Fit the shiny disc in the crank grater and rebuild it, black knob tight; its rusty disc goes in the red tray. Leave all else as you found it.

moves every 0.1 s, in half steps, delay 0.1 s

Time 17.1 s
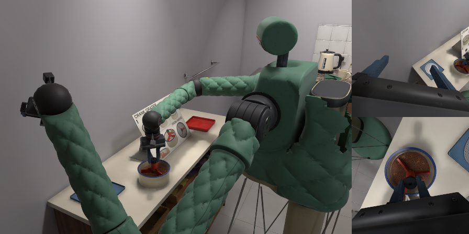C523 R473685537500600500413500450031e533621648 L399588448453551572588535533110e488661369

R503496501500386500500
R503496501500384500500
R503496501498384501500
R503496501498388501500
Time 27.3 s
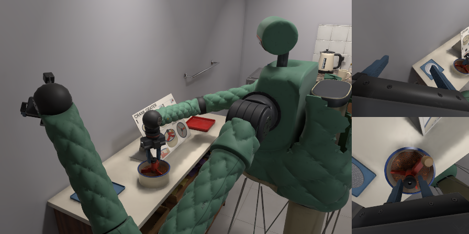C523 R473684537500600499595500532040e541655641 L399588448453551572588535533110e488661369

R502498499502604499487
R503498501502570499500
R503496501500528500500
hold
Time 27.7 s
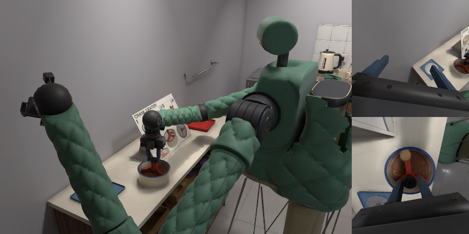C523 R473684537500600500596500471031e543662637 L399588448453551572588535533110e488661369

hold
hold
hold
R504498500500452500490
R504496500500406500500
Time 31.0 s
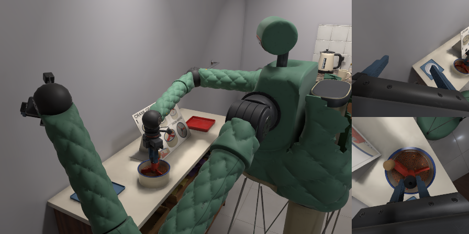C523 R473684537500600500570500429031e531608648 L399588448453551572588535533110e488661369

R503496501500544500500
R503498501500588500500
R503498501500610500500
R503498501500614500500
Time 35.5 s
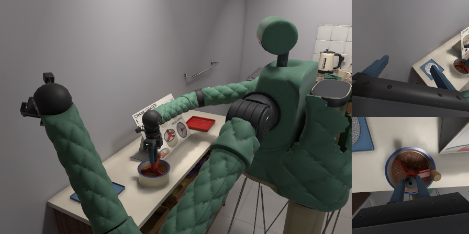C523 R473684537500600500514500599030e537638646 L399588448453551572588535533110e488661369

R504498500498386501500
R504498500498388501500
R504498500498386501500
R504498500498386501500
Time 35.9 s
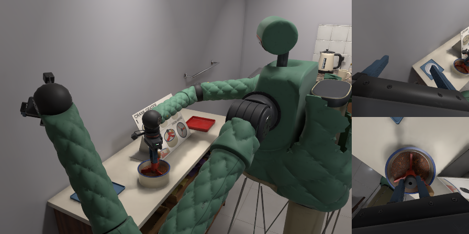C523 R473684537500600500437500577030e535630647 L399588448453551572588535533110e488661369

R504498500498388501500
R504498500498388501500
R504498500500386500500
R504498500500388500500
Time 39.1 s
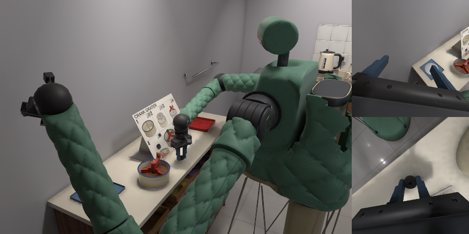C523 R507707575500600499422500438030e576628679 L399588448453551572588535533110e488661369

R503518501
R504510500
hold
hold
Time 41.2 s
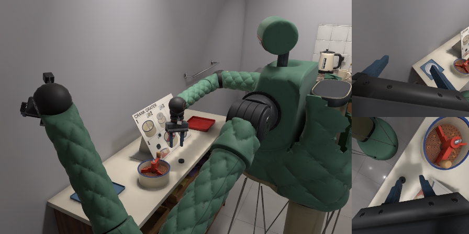C523 R499679563496598480404490472046e572623678 L399588448453551572588535533110e488661369

R475480461480534501500
R474484459480534501500
R475486461480534501500
R475490461480534501500
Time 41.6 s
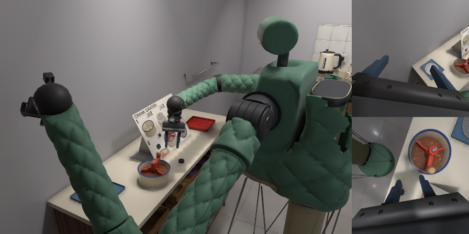C523 R493676554489594468401488499046e570629676 L399588448453551572588535533110e488661369

R474492462481534503500
R474494462481534503500e487532484
R473494465480534501500
R470494468480534501500
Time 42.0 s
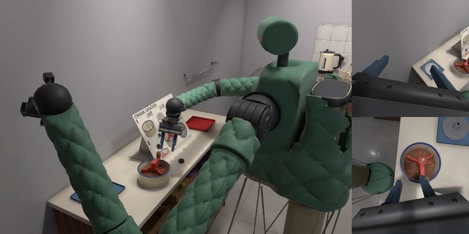C523 R487675546480589460404489525046e568635673 L399588448453551572588535533110e488661369

R468496469480534501500
R467500470480534501500
R466498473481534503500
R463498476481534503500
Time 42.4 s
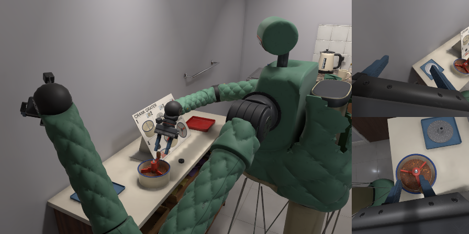C523 R479675540468583454413494549046e567644669 L399588448453551572588535533110e488661369

R467498479483530502500
R472498485487524500500
R482498491489518501500
R491500496494510501500
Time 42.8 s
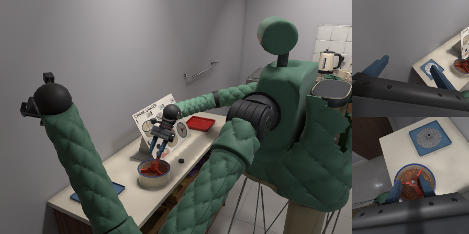C523 R473675536460578452424500565046e566651665 L399588448453551572588535533110e488661369

hold
R500496500
hold
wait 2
R504514500501502502500
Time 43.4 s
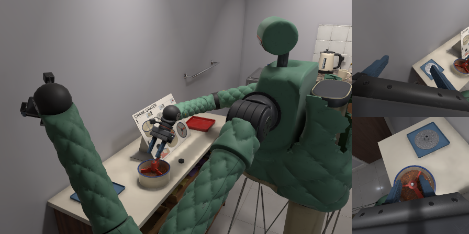C523 R472675536459578452425501566046e566652664 L399588448453551572588535533110e488661369

R504534498
R502548499e506522490
R502550499
R501542502
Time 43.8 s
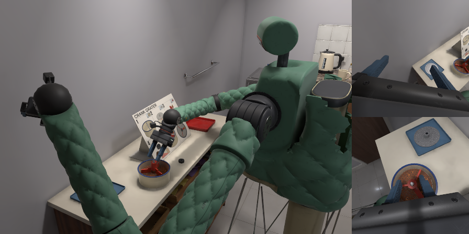C523 R472683536458578453425500566046e569657663 L399588448453551572588535533110e488661369

R503534501
R504516500
R504504500
hold
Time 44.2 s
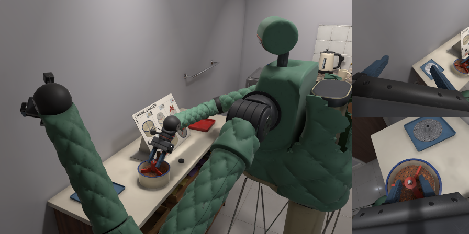C523 R472689536458577453425500566046e570659663 L399588448453551572588535533110e488661369

R503498501500500500468
hold
hold
hold
hold
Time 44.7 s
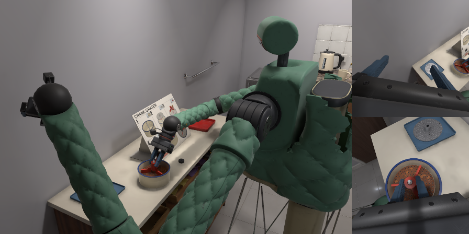C523 R472689536458578453425500566027e570659663 L399588448453551572588535533110e488661369

hold
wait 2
R503474501
R503446501
R502420499
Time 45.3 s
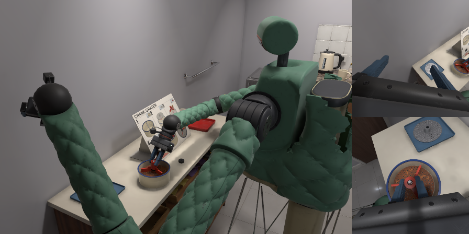C523 R472685536458578453425500566027e569657663 L399588448453551572588535533110e488661369

R501408493500498500500e460450501
R489418465500494500500
R478440435500490500500
R467472411500488500500
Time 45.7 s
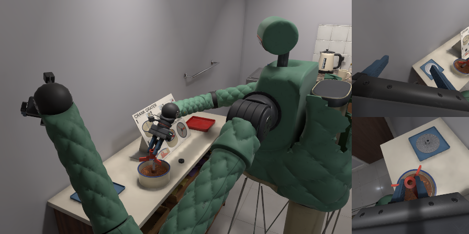C523 R470669529460578451423500564027e558649660 L399588448453551572588535533110e488661369

R463494402501486502500
R466516400501486502500
R468528404498486501500e431512423
R469544410498488501500e443520424
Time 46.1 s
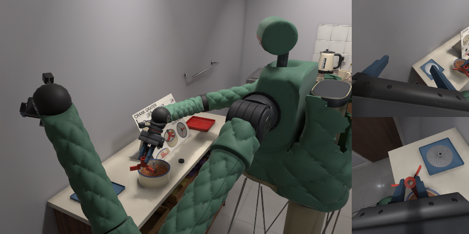C523 R461672508465578448417500555027e542650645 L399588448453551572588535533110e488661369

R470554421500490500500
R479572437500490500500
R486582455
R495582478499498503500
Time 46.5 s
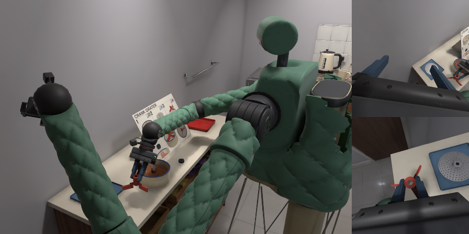C523 R456687494469578445413500549027e536658632 L399588448453551572588535533110e488661369

R499566494
R503552501
R504538503500500500500
R503522501
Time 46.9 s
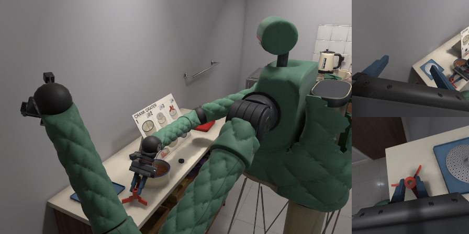C523 R456699493469577445413500549027e539664630 L399588448453551572588535533110e488661369

R503508501
hold
R503496501
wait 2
R503496501500500500519
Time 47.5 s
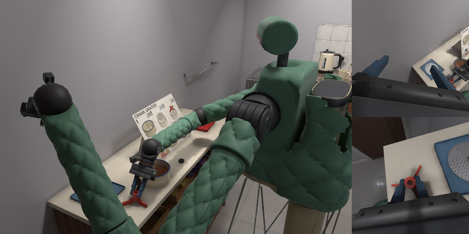C523 R455701493469578445413500549027e539665630 L399588448453551572588535533110e488661369

hold
hold
hold
R504494500
R504476500
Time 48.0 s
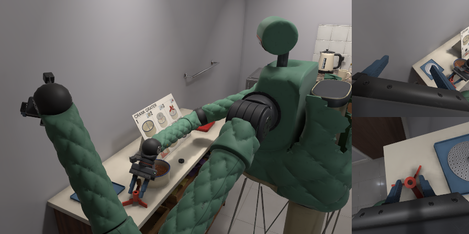C523 R455700493469578445413500549046e539665630 L399588448453551572588535533110e488661369

R503454501
R506432511500504500500
R512420523500508500500
R520428548500518500500
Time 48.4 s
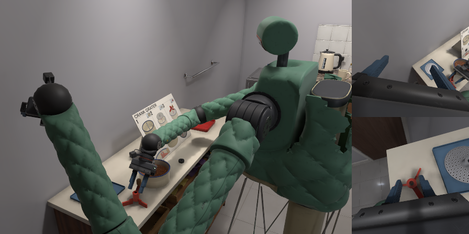C523 R456690494468578446414500551046e538659633 L399588448453551572588535533110e488661369

R530444572502526499500e527482549
R536462587502532499500e543492557
R537472589500534500500e550500553
R538478591500536500500e555506550
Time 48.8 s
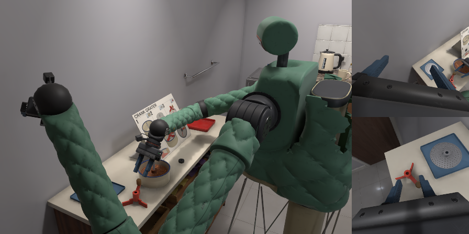C523 R462680510458578454425500567046e547657646 L399588449453551572588535533110e488661369

R537482589502534499500e553506547
R535490585502532499500e553506542
R532494580502530499503e551506537
R525500561502524499500e541510526
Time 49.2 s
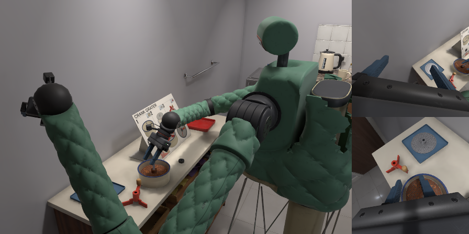C523 R469677528448578465444500583046e560659656 L399588448453551572588535533110e488661369

R519504542500516500500e528508515
R512502523500510500500
R506500511
R504498503
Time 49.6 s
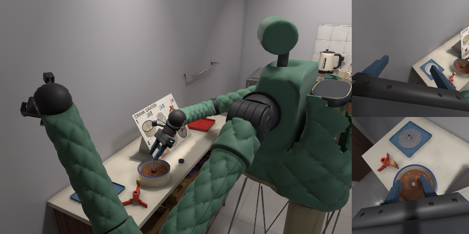C523 R472678536445578471453500588049e564660659 L399588448453551572588535533110e488661369

hold
hold
hold
R503514501
R503534501
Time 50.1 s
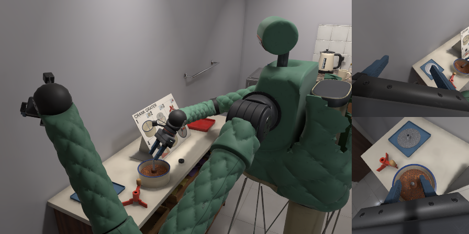C523 R472678536445579471453500588049e565660659 L399588448453551572588535533110e488661369

R503552501499500498500
R503558501
R503556501
R503548501e510520493
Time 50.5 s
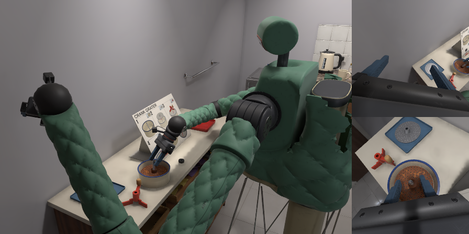C523 R472689537446579471453501588049e569667657 L399588448453551572588535533110e488661369

R503540501
R503530501
R504516500
hold
